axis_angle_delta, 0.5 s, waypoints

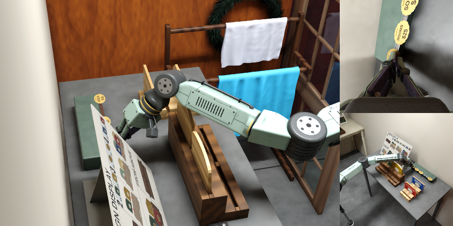R 969 267 69, 56 22 -80, -56 -60 -56, 0. Base. Camera 549 1245 1006, 21 -76 -62, -96 -28 2

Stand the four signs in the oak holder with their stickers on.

position: -3.2 -1.1 7.9; rotation: 0.84 0.03 -0.55 0.1; gripper: 0.0
base: 0.0 0.0 0.0
